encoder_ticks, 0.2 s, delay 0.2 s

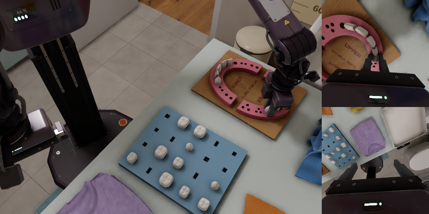R joints 133 22 -123 94 -74 39 155, 487 -134 332, 1 1 -100, 0 -100 -1, 110. L joints 91 58 -125 61 -60 17 -20, 485 512 46, 0 0 -100, 89 -45 0, 20. Torso joints 792. Base. Camera 788 -42 831, -50 27 -82, 49 87 -1
3565,2298,652,3115,1204,2487,3813,110,3080,2711,627,2737,1369,2241,1822,20,792,0,0,2048

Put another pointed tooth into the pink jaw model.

3564,2296,652,3112,1203,2488,3812,110,3076,2704,625,2727,1367,2248,1819,36,792,0,0,2048
